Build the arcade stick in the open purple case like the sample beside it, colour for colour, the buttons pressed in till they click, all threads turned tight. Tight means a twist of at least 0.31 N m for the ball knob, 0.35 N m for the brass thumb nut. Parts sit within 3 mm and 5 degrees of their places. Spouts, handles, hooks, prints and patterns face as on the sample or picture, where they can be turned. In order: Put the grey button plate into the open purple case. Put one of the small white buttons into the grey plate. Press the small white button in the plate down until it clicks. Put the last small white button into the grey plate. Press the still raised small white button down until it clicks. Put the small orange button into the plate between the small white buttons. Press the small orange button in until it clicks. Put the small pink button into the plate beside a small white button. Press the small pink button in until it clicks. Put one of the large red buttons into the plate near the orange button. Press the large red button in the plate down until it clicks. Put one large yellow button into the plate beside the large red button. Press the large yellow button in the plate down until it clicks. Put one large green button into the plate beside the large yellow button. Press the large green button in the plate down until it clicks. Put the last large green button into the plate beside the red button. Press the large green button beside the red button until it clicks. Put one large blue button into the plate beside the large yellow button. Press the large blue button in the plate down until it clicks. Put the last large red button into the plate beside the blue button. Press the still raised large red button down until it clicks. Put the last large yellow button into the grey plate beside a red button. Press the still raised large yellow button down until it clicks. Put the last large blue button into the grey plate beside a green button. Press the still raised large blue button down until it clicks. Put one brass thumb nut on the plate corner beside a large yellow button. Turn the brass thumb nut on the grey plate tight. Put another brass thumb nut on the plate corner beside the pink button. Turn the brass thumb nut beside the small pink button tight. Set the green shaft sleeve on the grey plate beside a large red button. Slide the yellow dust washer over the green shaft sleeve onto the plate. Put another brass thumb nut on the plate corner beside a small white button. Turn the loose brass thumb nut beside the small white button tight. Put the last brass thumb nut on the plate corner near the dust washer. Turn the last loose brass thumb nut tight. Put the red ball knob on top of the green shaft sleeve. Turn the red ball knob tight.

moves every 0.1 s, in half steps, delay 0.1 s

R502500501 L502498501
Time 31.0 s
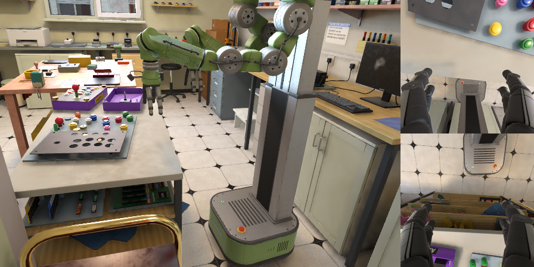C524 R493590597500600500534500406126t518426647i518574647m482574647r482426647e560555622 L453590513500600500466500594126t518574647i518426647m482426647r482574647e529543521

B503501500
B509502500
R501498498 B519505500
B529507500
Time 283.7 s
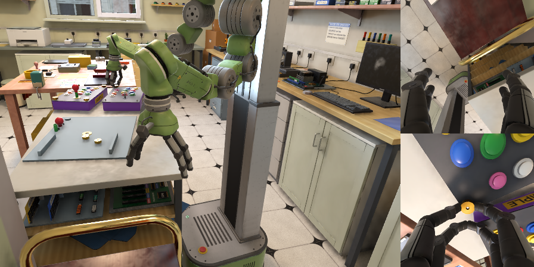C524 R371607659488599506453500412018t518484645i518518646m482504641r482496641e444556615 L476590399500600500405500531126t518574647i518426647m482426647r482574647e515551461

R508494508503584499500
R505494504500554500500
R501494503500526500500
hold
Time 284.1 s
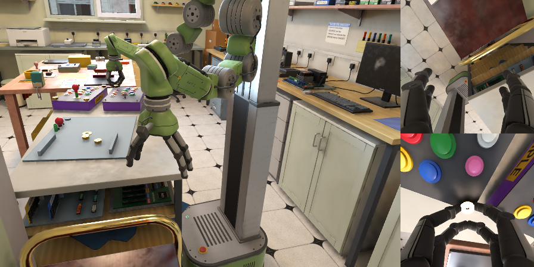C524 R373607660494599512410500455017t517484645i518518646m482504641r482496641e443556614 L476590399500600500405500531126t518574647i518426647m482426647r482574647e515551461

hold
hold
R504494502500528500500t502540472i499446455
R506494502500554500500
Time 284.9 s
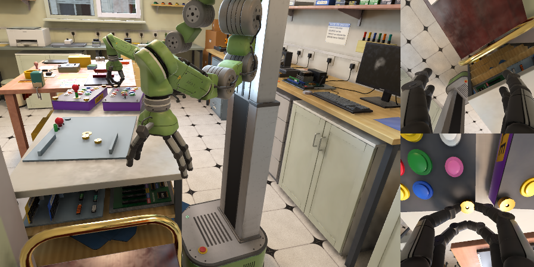C524 R375607661500599514400500498018t517484645i518517646m482504641r482496641e441555615 L476590399500600500405500531126t518574647i518426647m482426647r482574647e515551461

R501494498500506500500i498446455
Ri498446455
R501494498500508500500i498446455
R503492497500528500500i498446455
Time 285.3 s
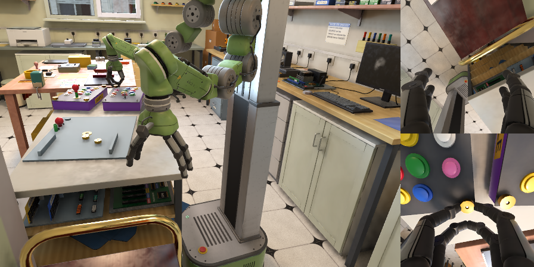C524 R375607661500599514400500501018t518484646i518517646m482504641r482496641e441555615 L476590399500600500405500531126t518574647i518426647m482426647r482574647e515551461

R506492496500546500500i498446455m500460464
R505492498500538500500i498446456m500460465
R503492497500520500500i498446456r500540465
Rt502541472i498446456
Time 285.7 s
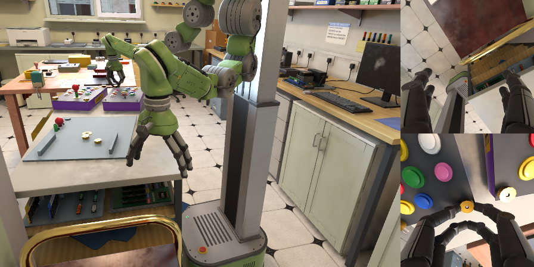C524 R376607661504599514403500523018t517484646i518517646m482504641r482496641e440554615 L476590399500600500405500531126t518574647i518426647m482426647r482574647e515551461

Ri498446456
Ri498447457m500460466
R502494496497512501500i498447457r500540466
R502492494497522501500i497447457
Ri497447457
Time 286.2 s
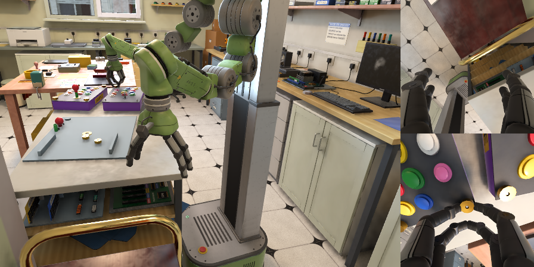C524 R376607661504599514403500525018t517484646i518517646m482504641r482496641e440554615 L476590399500600500405500531126t518574647i518426647m482426647r482574647e515551461

R502492496500510500500i497447457
Ri497447457
Ri497447457
Rt501532481i498455471m500468476r500532476
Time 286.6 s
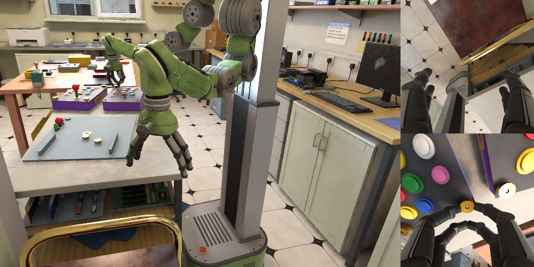C524 R376607661505599513405500531018t517484646i518517646m482504641r482496641e440554615 L476590399500600500405500531126t518574647i518426647m482426647r482574647e515551461

Rt501512496i499482494m500487494r500513494
Rt500499500i500500501m500500501r500500501
Rt501499500i500501500m500501500r500499500
Rt501499499i500502499m500501499r500499499
Rt501500499i500502499m500501499r500499499
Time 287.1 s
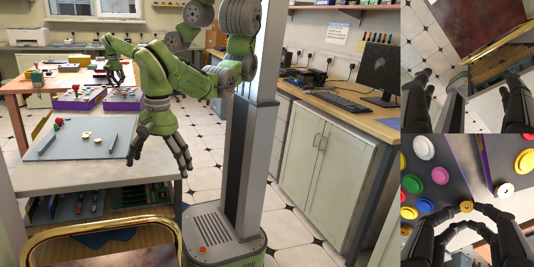C524 R376606660505599513405500532023t517480647i518519647m482506643r482493643e440554615 L476590399500600500405500531126t518574647i518426647m482426647r482574647e515551461

Rt500496500i500505500m500507501r500493501
Rt501493500i500507500m500514503r500486503
Rt501492500i500505501m500515504r500485504
Rt501497500i500503500m500512503r500488503
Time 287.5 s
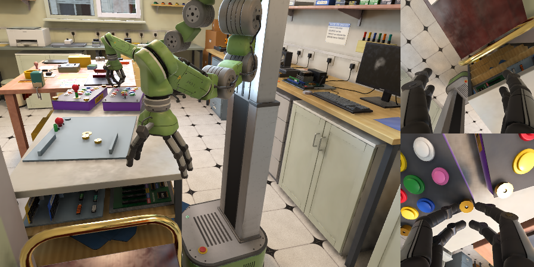C524 R376606660505599513405500533034t518475646i518524646m482515644r482485644e440553615 L476590399500600500405500531126t518574647i518426647m482426647r482574647e515551461

R503498499t500501500m500507502r500493502
Rm500504501r500496501
R503496499
Rm500502500
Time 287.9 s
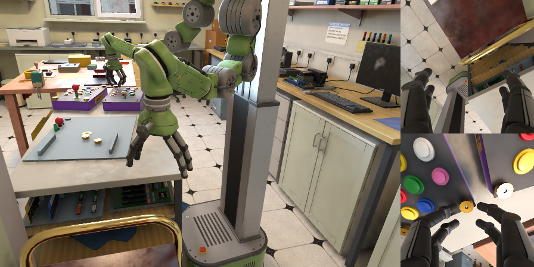C524 R376606660505599513405500533036t518474646i518526646m482524646r482475647e440553615 L476590399500600500405500531126t518574647i518426647m482426647r482574647e515551461

R503496499r500499500
hold
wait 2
R504482495497496501500
R508468492496488500500
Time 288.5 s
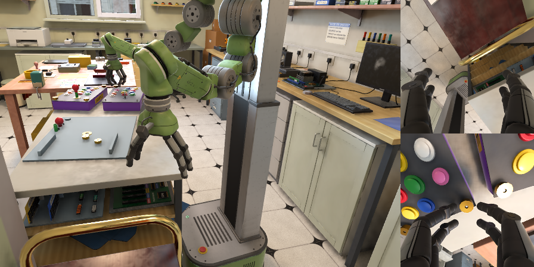C524 R376605660505599513405500532036t518474646i518526646m482526646r482474647e440553615 L476590399500600500405500531126t518574647i518426647m482426647r482574647e515551461

R513464484494474499500
R519470471493458497500
R524476458493442495500
R528478451493432495500
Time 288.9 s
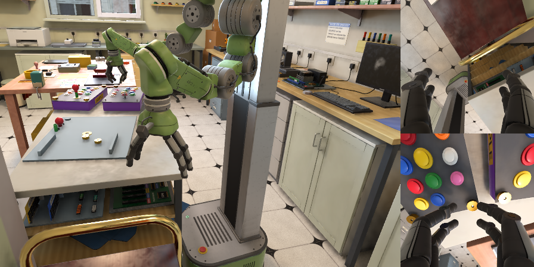C524 R378599656503600509401502511036t518474646i518526646m482526646r482474647e442554614 L476590399500600500405500531126t518574647i518426647m482426647r482574647e515551461

R529480447493426495500
R530480445493422497500
R532480446493422497500
R531480448493424497500
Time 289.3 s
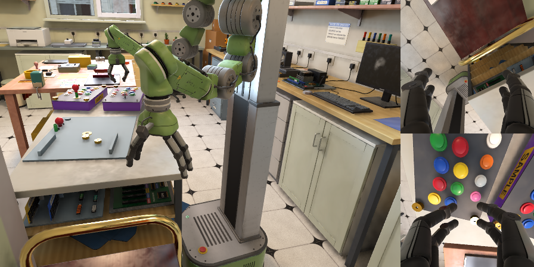C524 R385595644501600506412504453036t518474646i518526646m482526646r482474647e449557607 L476590399500600500405500531126t518574647i518426647m482426647r482574647e515551461

R528482451493430497500
R524484458493438497500
R520488469494452499500
R514492478494464499500
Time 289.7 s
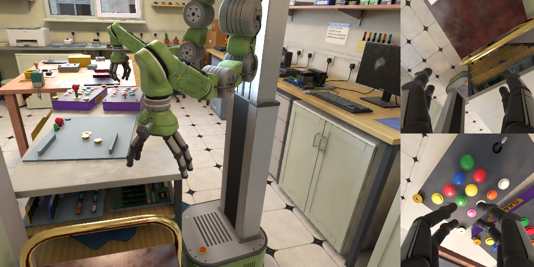C524 R389592636500600502438502422036t518474646i518526646m482526646r482474647e454556604 L476590399500600500405500531126t518574647i518426647m482426647r482574647e515551461

R508496486496478498500
R505496493498490499500
R503498497
hold
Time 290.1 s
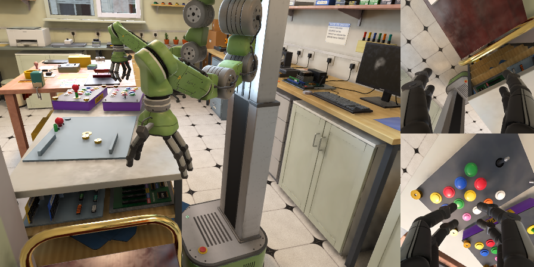C524 R390591633500600500449500414036t518474646i518526646m482526646r482474647e456554602 L476590399500600500405500531126t518574647i518426647m482426647r482574647e515551461

R503498499500500500500
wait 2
B500500506
R502500501 B499501518
B497501532
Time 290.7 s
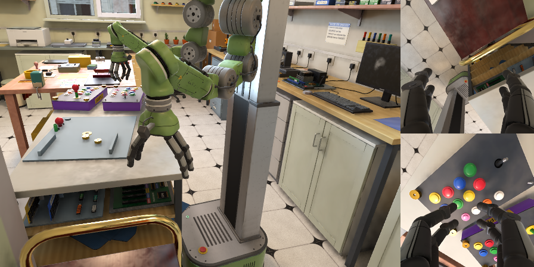C524 R389591632500600500450500413036t518474646i518526646m482526646r482474647e456554602 L478590398500600500405500530126t518574647i518426647m482426647r482574647e515551461

B496502544
B495502554
B494502564
B493502571
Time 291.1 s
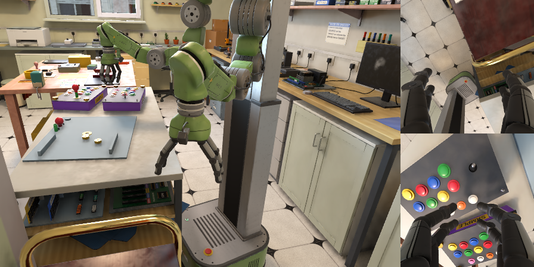C524 R381591612500600500462500408036t518474646i518526646m482526646r482474647e451554592 L499590392500600500401500517126t518574647i518426647m482426647r482574647e526551459

B493502577
B493502580
B493502581
B493503579
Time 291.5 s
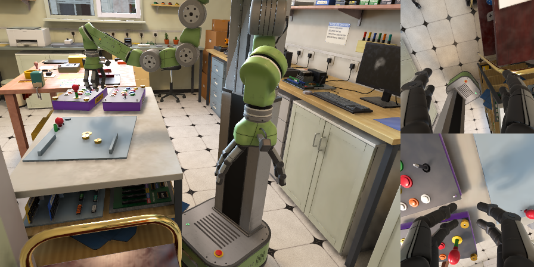C524 R372591576500600500483500401036t518474646i518526646m482526646r482474647e445554574 L536590388500600500400500495126t518574647i518426647m482426647r482574647e547551460

B494503576
B494502571
B494502563
B495502553
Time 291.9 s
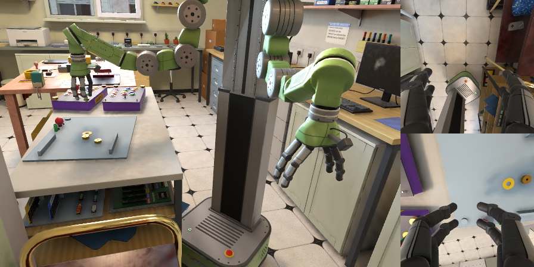C524 R372591541500600501505501400036t518474646i518526646m482526646r482474647e443554554 L572590392500600500404500474126t518574647i518426647m482426647r482574647e568551464

B496502541
B498501529
B499500516
hold
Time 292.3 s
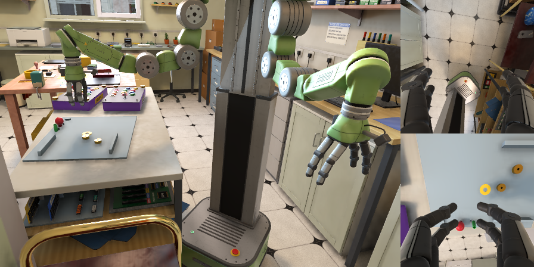C524 R375591524500600501515501401036t518474646i518526646m482526646r482474647e445554542 L590590397500600500407500463126t518574647i518426647m482426647r482574647e580551469

hold
hold
hold
hold
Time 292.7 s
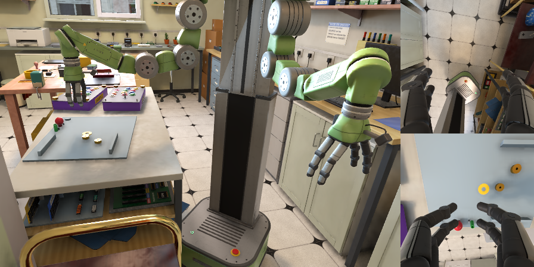C524 R374591523500600500516500401036t518474646i518526646m482526646r482474647e445554541 L590590397500600500407500463126t518574647i518426647m482426647r482574647e580551470

hold
hold
hold
R492496499500494500500t500502500i500498500m500497500r500503500
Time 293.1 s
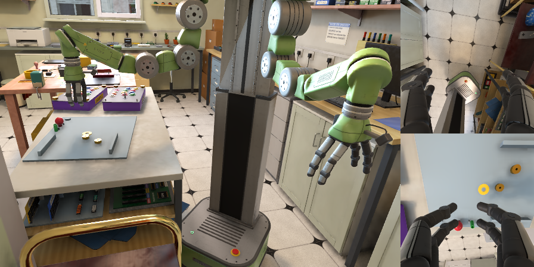C524 R374591523500600500516500401036t518474646i518526646m482526646r482474647e445555541 L590590397500600500407500463126t518574647i518426647m482426647r482574647e580551470

R481494494500488500500t500505500i500496500m500495500r500505500
R464506487500476500500r500505500e468484488
R448524480500466500500t500505500i500496500m500495500r500504500e456486486
R429540474499456502500t500503499i500496499m500495499r500505499
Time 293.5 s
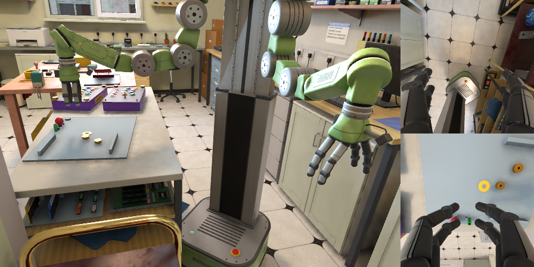C524 R369592521501600501528500404028t518479646i518523646m482522646r482479647e441553540 L590590397500600500407500463126t518574647i518426647m482426647r482574647e580551470

R419550470499448502500t500513495i500480493m500480492r500520492
R423548471499450502500t500501500i500498500m500498500r500503500
R432544475497456501500t500509498i500488496m500488496r500513496
R449534482497464503500t500493503i500508504m500510504r500490504
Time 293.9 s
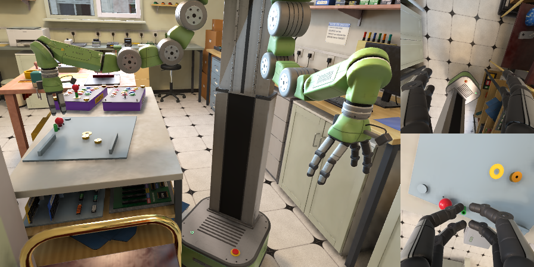C524 R354602515502600501558500418011t518486644i518512644m482511644r482489644e428549536 L590590397500600500407500463126t518574647i518426647m482426647r482574647e580551470

R464526487498474504500t500495502
R481518494498486504500
R493510497i500504501
hold
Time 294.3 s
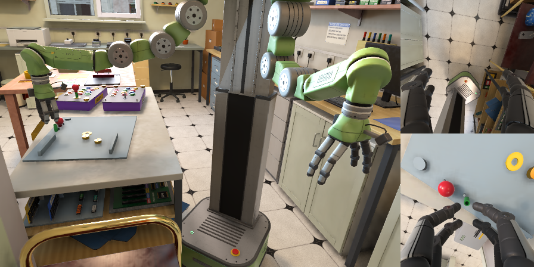C524 R347608512501600500570499429022t518481647i518518647m482519646r482482647e420543533 L590590397500600500407500463126t518574647i518426647m482426647r482574647e580551470

hold
hold
hold
hold
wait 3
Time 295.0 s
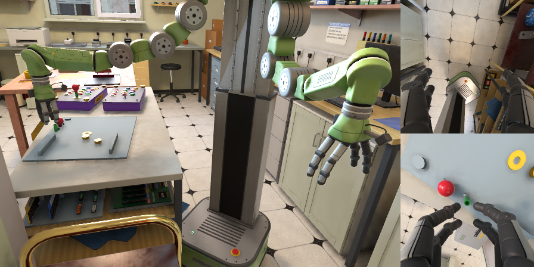C524 R346608512500600500570499429023t518481647i518519647m482519646r482481647e421543534 L590590397500600500407500463126t518574647i518426647m482426647r482574647e580551470

hold
R503496503
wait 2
R502498501
hold
R502500501
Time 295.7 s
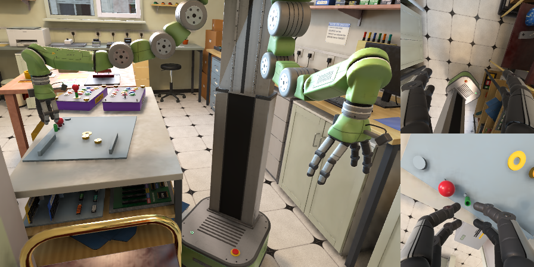C524 R346608512500600500570499429023t518481647i518519647m482519646r482481647e421543534 L590590397500600500407500463126t518574647i518426647m482426647r482574647e580551470

R502510501
R504520502
R504526502
R504526500t500503500i500497500m500498500r500503500
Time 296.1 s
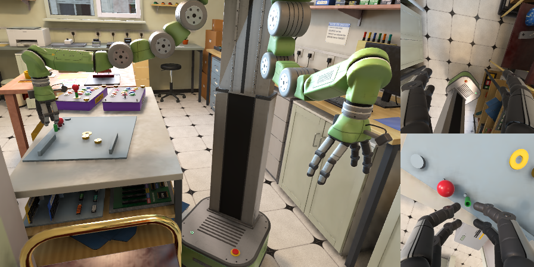C524 R346610512501600500570499429023t518481647i518519647m482519646r482481647e420544534 L590590397500600500407500463126t518574647i518426647m482426647r482574647e580551470

R503518499t500506500i500495500m500495500r500505500
R502510501i500495500r500505500
Rt500506500i500495500m500495500r500505500
Rt500505500i500495500m500495500r500505500
